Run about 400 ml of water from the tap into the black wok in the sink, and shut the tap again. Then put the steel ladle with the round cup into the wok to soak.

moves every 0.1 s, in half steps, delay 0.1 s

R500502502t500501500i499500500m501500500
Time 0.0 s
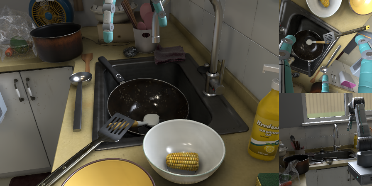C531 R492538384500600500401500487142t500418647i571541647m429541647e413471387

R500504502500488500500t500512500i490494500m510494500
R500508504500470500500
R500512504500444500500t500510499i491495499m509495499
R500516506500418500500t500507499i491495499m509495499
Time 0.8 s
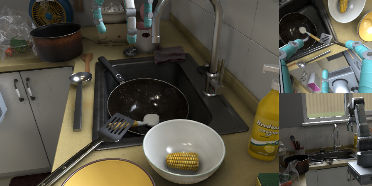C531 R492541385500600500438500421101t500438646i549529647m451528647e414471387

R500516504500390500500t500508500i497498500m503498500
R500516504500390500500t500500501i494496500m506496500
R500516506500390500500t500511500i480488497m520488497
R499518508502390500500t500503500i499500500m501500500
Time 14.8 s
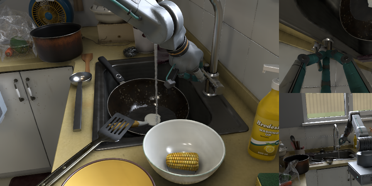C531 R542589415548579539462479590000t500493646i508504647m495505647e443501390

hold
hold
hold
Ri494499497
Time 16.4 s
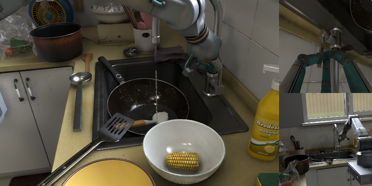C531 R555582417547579539462479590000t500496644i507504646m496506646e449512391

R516498501t500498500i497501499m501497499
Rt500502498i491497495m507494495
Rt500512492i478490484m520487483
Rt500520484i469484470m530481469
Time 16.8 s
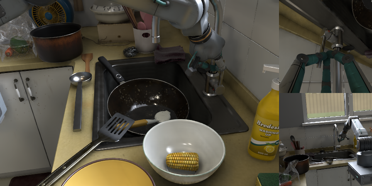C531 R556582417547579539462478590000t500496642i507505646m496506646e450514391

Rt500520484i469484470m530481469
Rt500518485i470484471m528481470
Rt500513490i476487479m523484478
Rt500486505i507505503m491501503
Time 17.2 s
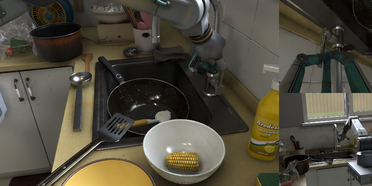C531 R556582416547579539462479590000t500498640i506505644m496506644e450514391

Rt500485505i506504503m493500503
Rt500485505m493500503
Ri502501501m497500501
Ri500499500m501499500
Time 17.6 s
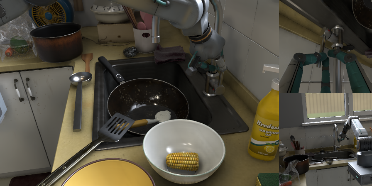C531 R556582417547579539462478590006t500494639i512508647m489507647e450514391

Rt500488507i499498500
Rt500487506i498498498m503498498
Rt500498501i484490488m516490488
Rt500508495i472484477m527484476
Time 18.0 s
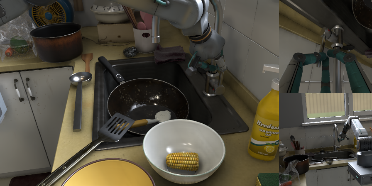C531 R556582417547579539462478590000t500494639i507504644m494504645e450514391

Rt500512492i472484474m529483472
Ri473485476m528484474
Rt500511494
Ri473485476
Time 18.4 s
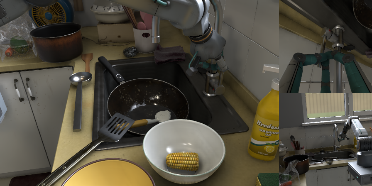C531 R556582417547579539462479590000t500496637i506503643m495503643e450514391

Rt500511494m528483474
hold
Rt500512494i472484476
hold
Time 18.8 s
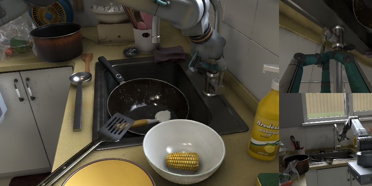C531 R556582417547579539462479590000t500496638i506503643m495504644e450514391

hold
Ri472484475
Rm529482473
hold
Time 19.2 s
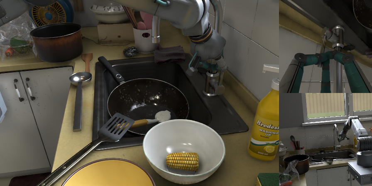C531 R556582417548579539462479590000t500497638i506504644m495504644e450514391

hold
Ri472483474m529482472
hold
hold
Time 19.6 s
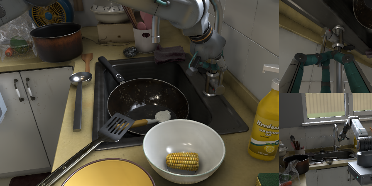C531 R556582417548579539462479590000t500497638i506503644m496504644e450514391

hold
hold
R502500500
R481494492t500507496i477487480m524485478
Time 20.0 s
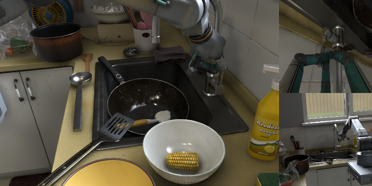C531 R556582417548579539462479590000t500497639i506503644m496504644e450514391

R455490482500502500500t500490504i497498495m503497494
R420486466498508506500t500472507i520512502m479511501
R399484456497514514500t500474507i527516503m473516502
R396486448496522520500t500477504
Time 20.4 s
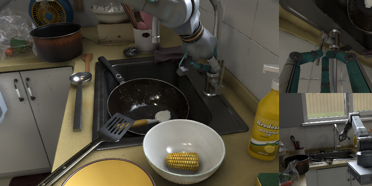C531 R543579411547581535468478592041t500470646i525514646m476514646e443500389

R402490448496528526500
R414494451494532530500
R421494454493534532500
R421496458491534533500
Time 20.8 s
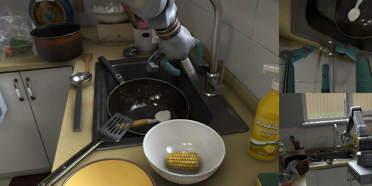C531 R528578402538589525490477597059t500462647i533519646m468518646e434489387

R417496463491534533500
R408496473489534533500
R401494480487532533500
R392492489485532533500
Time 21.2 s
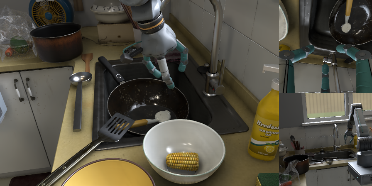C531 R511577397524596514513483598059t500462647i533519646m468519646e427482388

R384492499485530533500
R377494510485530533500
R374494520487528531500
R375496534488528525500
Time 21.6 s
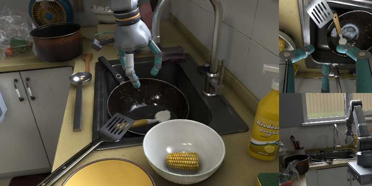C531 R490576399508600504533494594059t500462647i533519646m468519646e418474392

R376498546490526521500
R381502563495524514500
R388504573497522510500
R391504582500520504500
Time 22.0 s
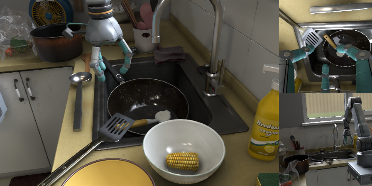C531 R472575408501600500545499589059t500462647i533519646m468519646e407468397

R395506582500520502500
R403506579500518502500
R414506569500516502500
R431504557500514502500
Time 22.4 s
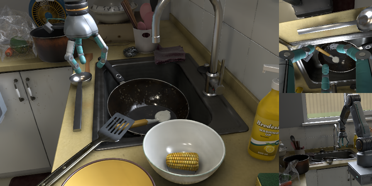C531 R455576422500600499555500584059t500462647i533519646m468519646e397464402

R449502542500510500500
R470502526
hold
hold
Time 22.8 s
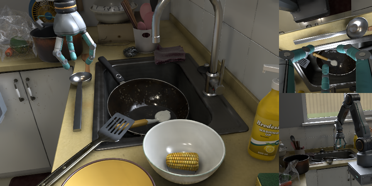C531 R448576427501600499558500581059t500462647i533519646m468519646e393463403

hold
R500502500
hold
hold
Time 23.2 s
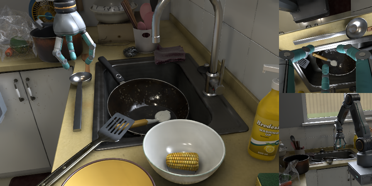C531 R448576428500600499558500581059t500462647i533519646m468519646e394463403

hold
hold
hold
hold
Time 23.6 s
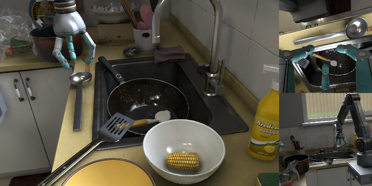C531 R448576427500600500558500581059t500462647i533519646m468519646e394463403

hold
hold
hold
hold
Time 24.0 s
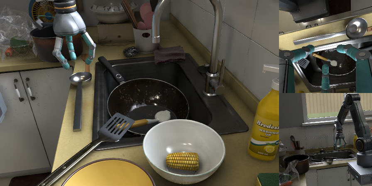C531 R448576427500600500558500581059t500462647i533519646m468519646e394463403

hold
hold
hold
hold
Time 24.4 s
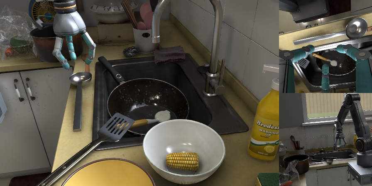C531 R448576427500600500558500581059t500462647i533519646m468519646e394463403

hold
hold
hold
hold
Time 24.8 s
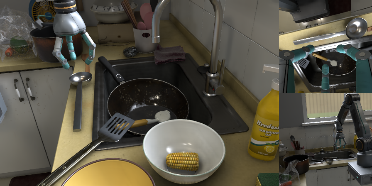C531 R448576427500600500558500581059t500462647i533519646m468519646e394463403

hold
hold
hold
hold
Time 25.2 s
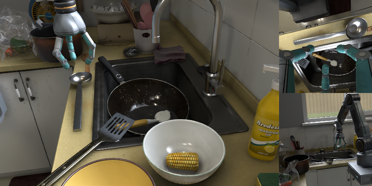C531 R448576427500600500558500581059t500462647i533519646m468519646e394463403

hold
hold
hold
hold
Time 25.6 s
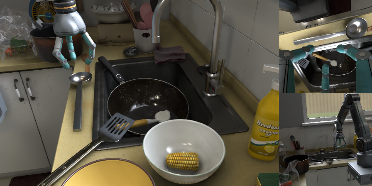C531 R448576427500600500558500581059t500462647i533519646m468519646e394463403

hold
hold
R498510502502510502500
R498518504504520502500
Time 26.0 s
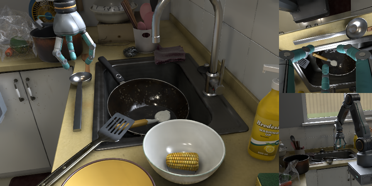C531 R448576428500600500559500581059t500462647i533519646m468519646e394463403

R498530506504530502500
R498536506506536502500
R498540506506542504500
R496540506506544504500
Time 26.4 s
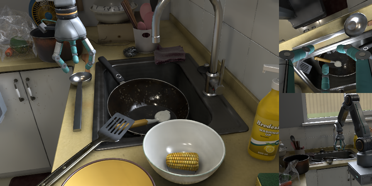C531 R448582429499600503574499567059t500462647i533519646m468519646e397464405

R495542508506544504500
R495542508506544502500
R497542508506544502500
R495542508506544502500
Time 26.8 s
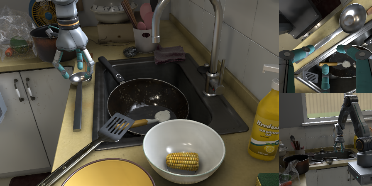C531 R447589430498600507590499544059t500462647i533519646m468519646e402467406

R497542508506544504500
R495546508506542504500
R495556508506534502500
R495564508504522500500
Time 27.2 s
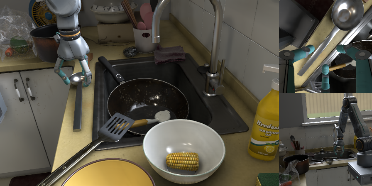C531 R446598432498599511598500519059t500462647i533519646m468519646e407470408

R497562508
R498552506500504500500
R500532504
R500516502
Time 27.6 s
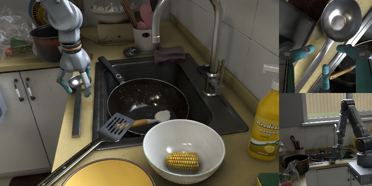C531 R446606432498599512599500516059t500462647i532519646m468519646e414474411

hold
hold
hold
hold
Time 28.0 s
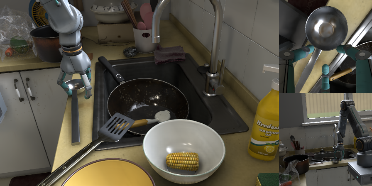C531 R446606432498599512599500516059t500461647i532519646m468519646e414475411

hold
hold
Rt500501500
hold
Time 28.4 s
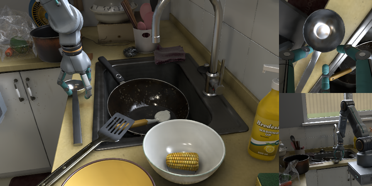C531 R446606432498599512599500516059t500462647i533519646m468519646e414475411

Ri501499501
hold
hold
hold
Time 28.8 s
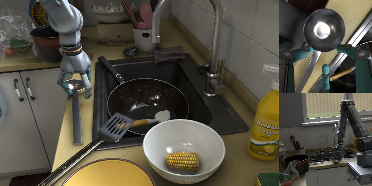C531 R446606433498599512599500516059t500462647i533519647m468519646e414475411

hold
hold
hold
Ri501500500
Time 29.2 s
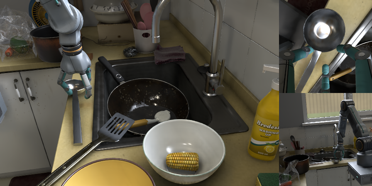C531 R446606433498599512599500516059t500462647i533519647m468519646e414475411

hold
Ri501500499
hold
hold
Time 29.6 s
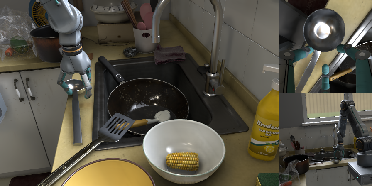C531 R446606433498599512599500516060t500462647i533519646m468519646e414475411

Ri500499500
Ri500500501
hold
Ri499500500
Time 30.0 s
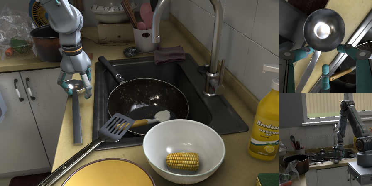C531 R446606433498599512599500516059t500462647i533519647m468519646e414475411

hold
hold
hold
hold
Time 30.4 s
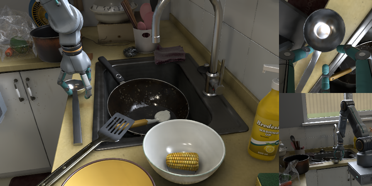C531 R446606433498599512599500516059t500462647i532519647m468519646e414475411

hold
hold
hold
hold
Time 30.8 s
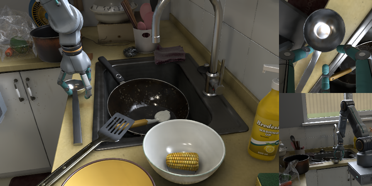C531 R446606433498599512599500516059t500462647i532519647m468519646e414475411

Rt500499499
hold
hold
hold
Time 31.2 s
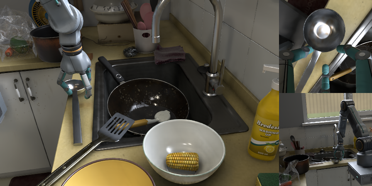C531 R446606433498599512599500516060t500461646i532519646m468519646e414475411

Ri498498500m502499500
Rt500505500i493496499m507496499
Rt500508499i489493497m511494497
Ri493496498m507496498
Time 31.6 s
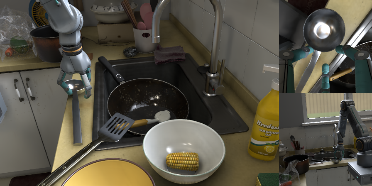C531 R446606433498599512599500516045t500466646i524515645m475514644e414475411

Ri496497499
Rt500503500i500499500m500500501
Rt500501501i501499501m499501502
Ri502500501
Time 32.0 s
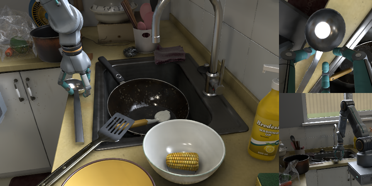C531 R446606433498599512599500516042t500468646i523515645m476514645e414475411

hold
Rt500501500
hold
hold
